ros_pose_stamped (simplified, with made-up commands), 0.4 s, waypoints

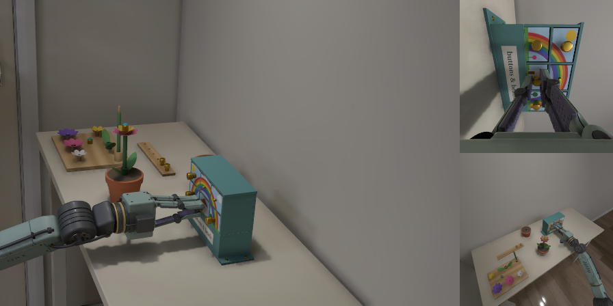R 866 -260 80, 97 25 0, 0 0 100, 13. Base. Camera 683 -1509 746, 18 90 -39, 98 -17 8
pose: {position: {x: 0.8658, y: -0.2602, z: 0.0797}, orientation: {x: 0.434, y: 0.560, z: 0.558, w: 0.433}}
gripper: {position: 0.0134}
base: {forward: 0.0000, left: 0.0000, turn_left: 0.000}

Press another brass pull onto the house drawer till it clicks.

pose: {position: {x: 0.8708, y: -0.2593, z: 0.0797}, orientation: {x: 0.434, y: 0.560, z: 0.557, w: 0.433}}
gripper: {position: 0.0000}
base: {forward: 0.0002, left: -0.0002, turn_left: 0.000}
